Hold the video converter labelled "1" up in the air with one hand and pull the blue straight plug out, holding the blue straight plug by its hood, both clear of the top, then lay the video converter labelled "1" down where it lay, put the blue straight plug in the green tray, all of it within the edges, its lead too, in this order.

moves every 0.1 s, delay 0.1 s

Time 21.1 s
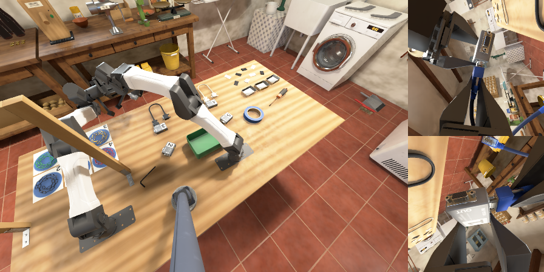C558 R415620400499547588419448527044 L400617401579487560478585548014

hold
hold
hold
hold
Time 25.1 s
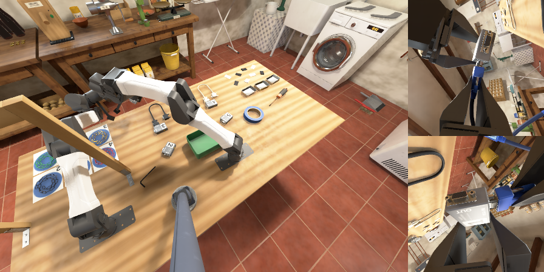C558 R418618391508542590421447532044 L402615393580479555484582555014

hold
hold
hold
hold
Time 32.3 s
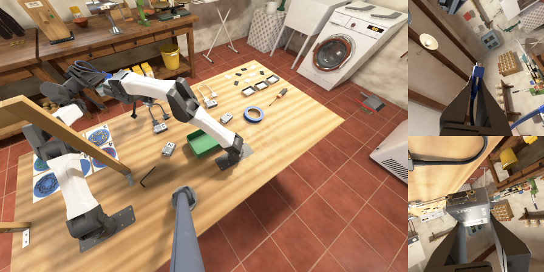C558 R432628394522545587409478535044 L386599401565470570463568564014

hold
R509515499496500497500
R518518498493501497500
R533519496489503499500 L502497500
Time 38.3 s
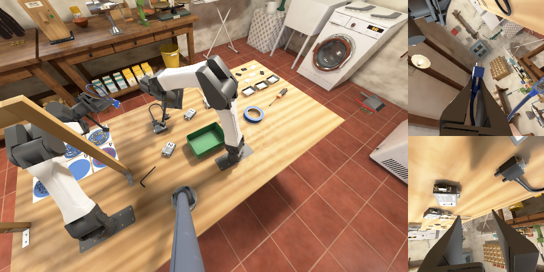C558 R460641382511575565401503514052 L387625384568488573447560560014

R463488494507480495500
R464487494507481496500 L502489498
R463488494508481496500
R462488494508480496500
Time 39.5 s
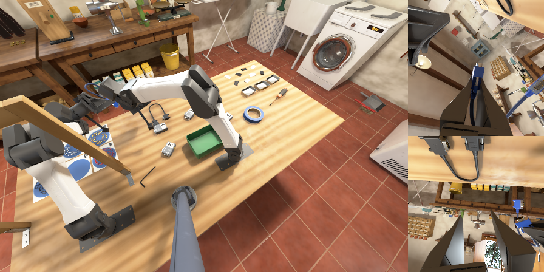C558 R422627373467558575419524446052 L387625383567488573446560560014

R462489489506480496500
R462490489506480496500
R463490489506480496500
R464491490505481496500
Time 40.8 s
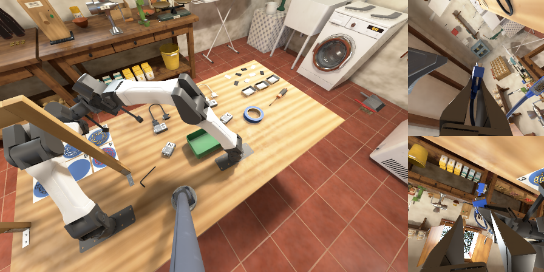C558 R399618367442552563451539422052 L387625383567488573446560560014

hold
hold
hold
R495508502500499498497
R492513507499500498497
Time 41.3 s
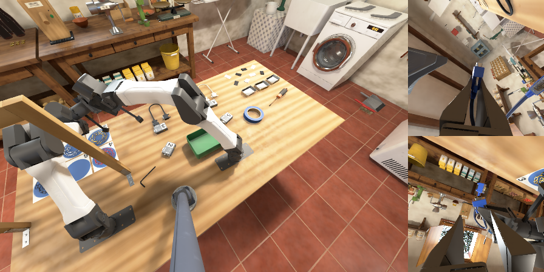C558 R399618367442552562452539422052 L387625383567488573446560560014

R486518510499499497500
R484521514
R484521517500499498500
R487520517500499498500
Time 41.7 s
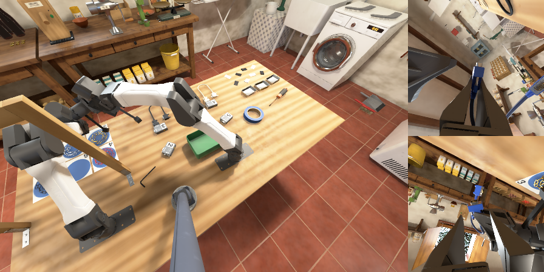C558 R395623370442553562453540421049 L387625383567488573446560560014

R489517514
R491514510
R494512507
R497510505499499498460
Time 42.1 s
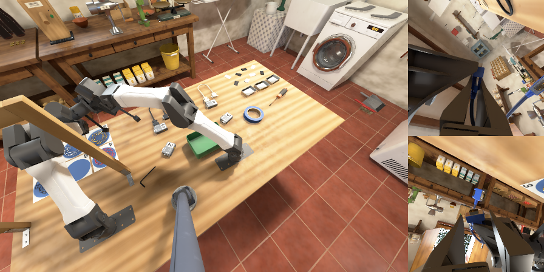C558 R390627375442553562453540421049 L387625383567488573446560560014

R499508503499499498460
R499506502499500499460
R498507500499500499490
R499508500499500499490
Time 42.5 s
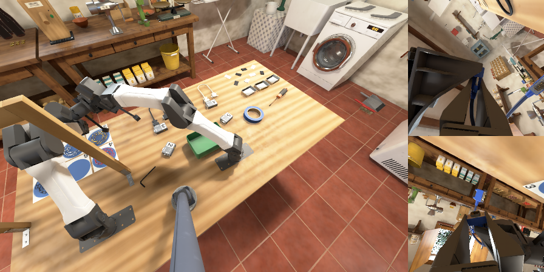C558 R390628376442554562454541421033 L387625383567488573446560560014

R499508501499500499490
R499508501
hold
hold
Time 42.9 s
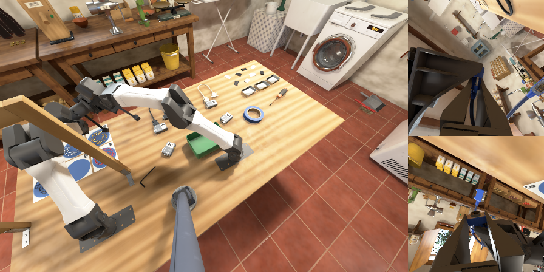C558 R390628376443554562454541421033 L387625383567488573447560560014

hold
hold
L496491496503499501510
L491492492502498501512
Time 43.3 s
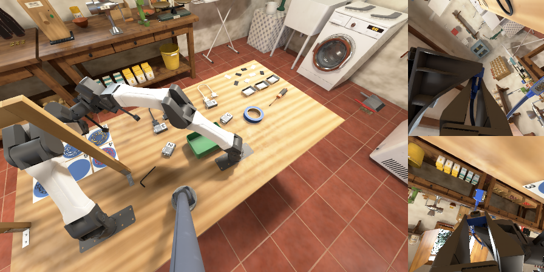C558 R390628376443554562454541421033 L387625383567488573446560559014

L486492487502496501500
L478493484502494501512
R501505499498500500500 L471493485502492501500
R505502497496501501500 L467492488501491501500
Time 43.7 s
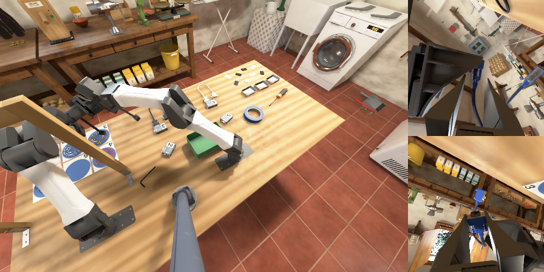C558 R390628376443554561454541421033 L381625378563487577443560557038

R512497492492503502500 L471491491501491501500
R518483488489505504500 L477491494501493501500
R524466485486508508500 L486492496
R528455484485509511500
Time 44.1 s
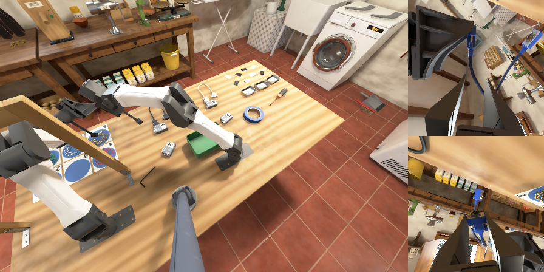C558 R395631372446562557451532419033 L371624376556488582438559551038

R532454482484510511500
R534459481483510510500
R536465480482510509500
R538469479482510508500
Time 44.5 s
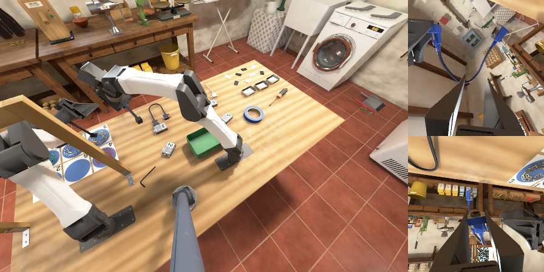C558 R409616364446569547437504422033 L371624375555488582438560551038

R538470478482510508500
R537470477483510508500
R536469478483510508500
R537468477483510508500
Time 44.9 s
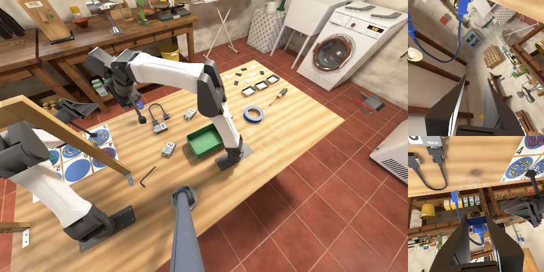C558 R421609356446575538429484431033 L371624375555488582438560551038

R537468478482510509500
R537468477482510509500
R537469478482510509500
R536469477482509508500
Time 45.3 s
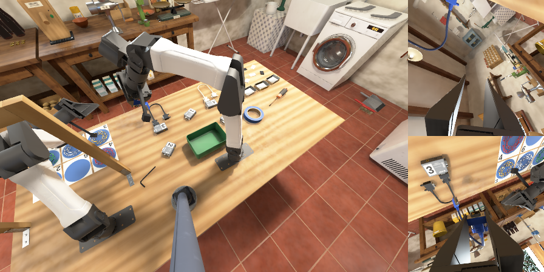C558 R435599347443578527424462447033 L371624375555488582438560551038

R536470477482509508500
R536471477483509508500
R537471476483510508500
R536471477483510508500
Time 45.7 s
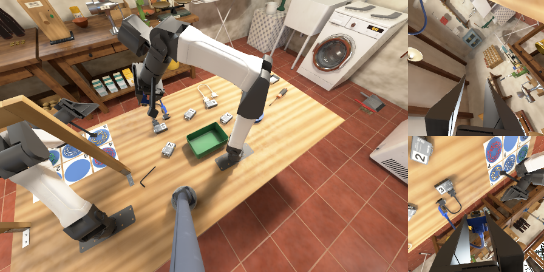C558 R449588338439577515423445468033 L371624375555488582438560551038

R536472476482509508500
R537474476482509508500
R536476476482509507500
R536477477482510507500
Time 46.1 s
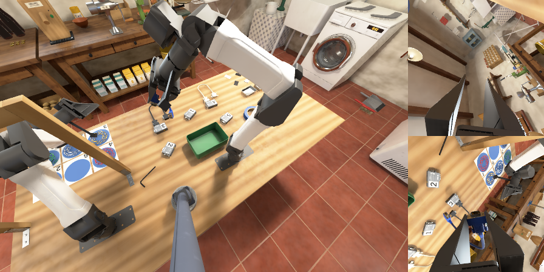C558 R462578329433574505426433493033 L371624375555488582438560551038

R536479477482510507500
R537481476482510508500
R536484475482509508500
R534486476483508507500
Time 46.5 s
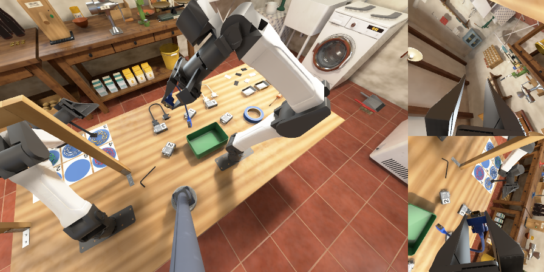C558 R477571320427568497433428519033 L371624375555488582438560551038

R529489479484507506500
R523492483486507505500
R516495487490505503500
R511496491494503503500
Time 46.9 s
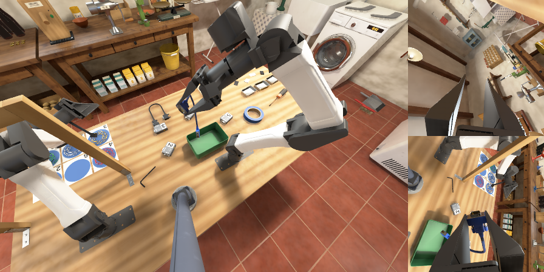C558 R487567313422562491440430539033 L371624375555488582438560551038

hold
R503498497498500501500
hold
hold
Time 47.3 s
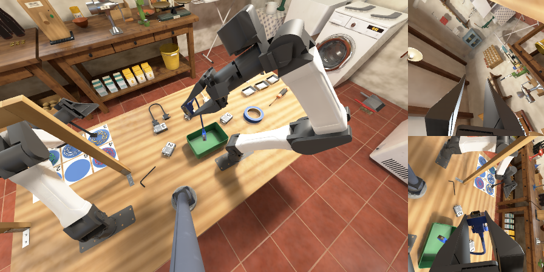C558 R490567311421561490442431543033 L371624375555488582438560551038

hold
hold
hold
hold
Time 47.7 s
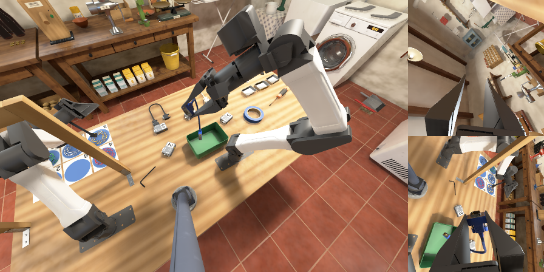C558 R490567311421561490441431543033 L371624375555488582438560551038

hold
hold
hold
hold
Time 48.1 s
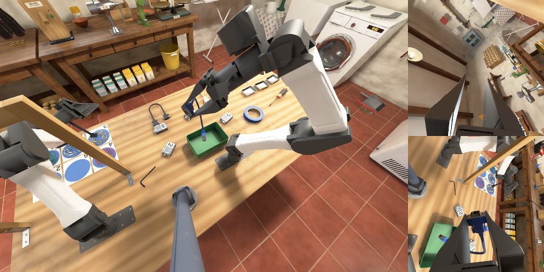C558 R490567311421561490441431543033 L371624375555488582438560551038

hold
hold
hold
hold
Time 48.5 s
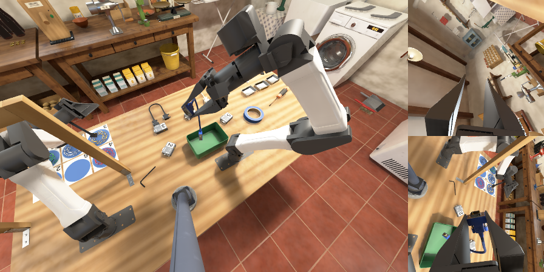C558 R490567311421561490441431543033 L371624375555488582438560551038

hold
hold
hold
hold
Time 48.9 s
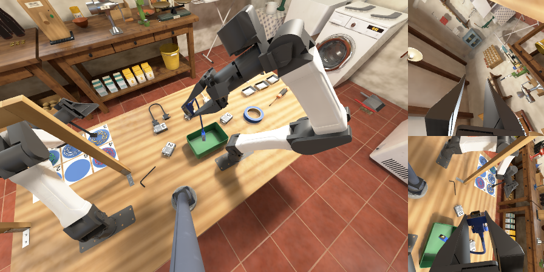C558 R490567311421561490441431543033 L371624375555488582438560551038

hold
hold
hold
hold
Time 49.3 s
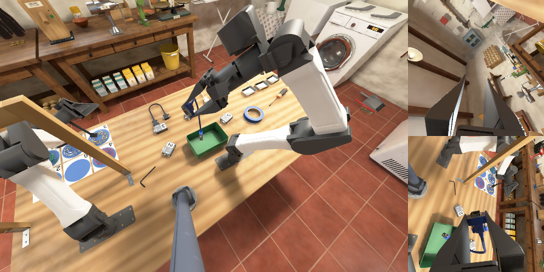C558 R490567311421561490441431543033 L371624375555488582438560551038

hold
hold
hold
hold
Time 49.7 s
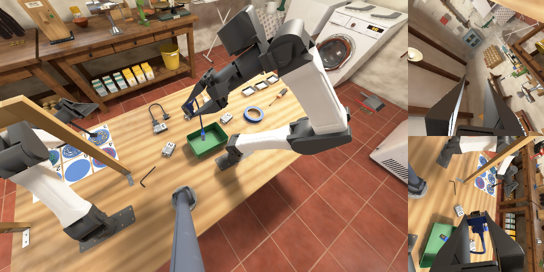C558 R490567311421561490441431543033 L371624375555488582438560551038

hold
hold
hold
hold
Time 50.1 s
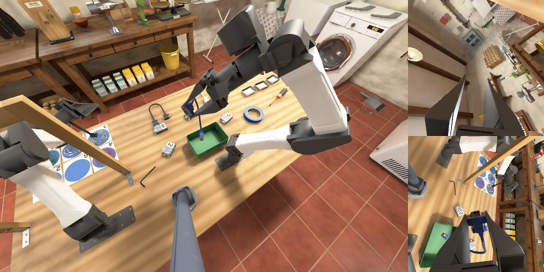C558 R490567311421561490441431543033 L371624375555488582438560551038

hold
hold
hold
hold
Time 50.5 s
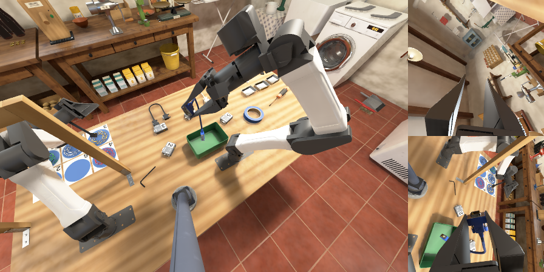C558 R490567311421561490441431543033 L371624375555488582438560551038

hold
hold
hold
hold
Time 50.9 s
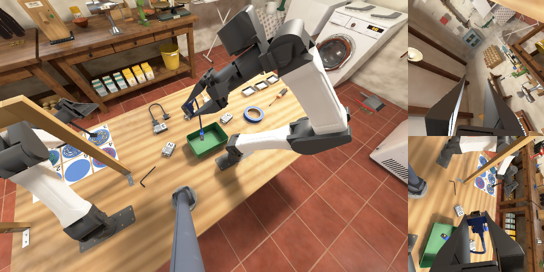C558 R490567311421561490441431543033 L371624375555488582438560551038

hold
hold
hold
hold
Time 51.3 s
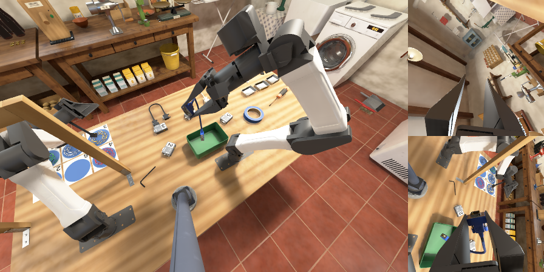C558 R490567311421561490442431543033 L371624375555488582438560551038

hold
hold
R499498499
R498503500499501500500
R496511501498502497500
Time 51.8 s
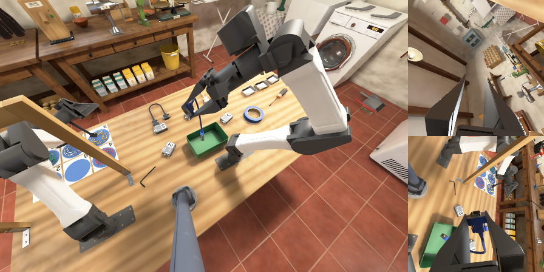C558 R490567311421561490441431543033 L371624375555488582438560551038

R493524502496503493500
R491533503494503490500
R491540504494504489500
R492543505493505488500
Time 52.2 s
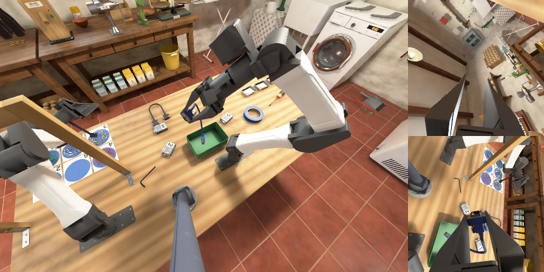C558 R488576311427568489437440549033 L371624375555488582438560551038

R495544508493505488500
R498544512493505489500
R500544514492504490500
R501544513492504490500
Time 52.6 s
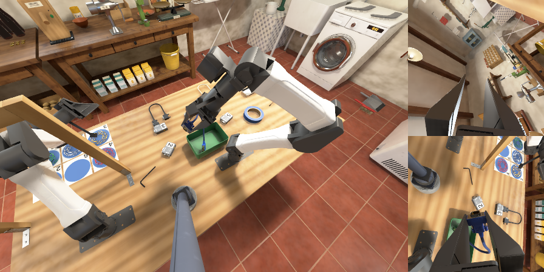C558 R487593314439578487431457558033 L371624375555488582438560551038

R502545513492504490500
R502544513491504490500
R502543513491504490500
R502540512492504491500
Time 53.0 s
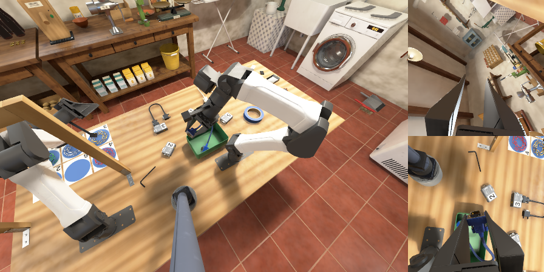C558 R488612321452586481430475567033 L370624375555488582438560551038

R502532509493503493500
R501521505495502496500
R500511502
R500505500498500499500
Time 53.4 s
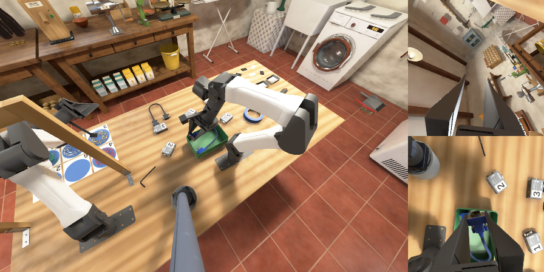C558 R488623324459589478431486571033 L370624375555488582438560551038

R500501499498500500500
hold
hold
R498504502498501501500
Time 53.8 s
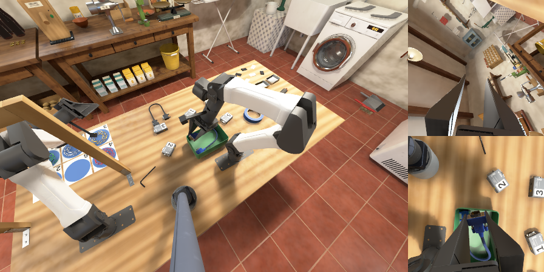C558 R489624324460589477431487571033 L370624375555488582438560551038

R497510505497502501500
R498520508495504499500
R500528509494506498500
R502532510495507497500
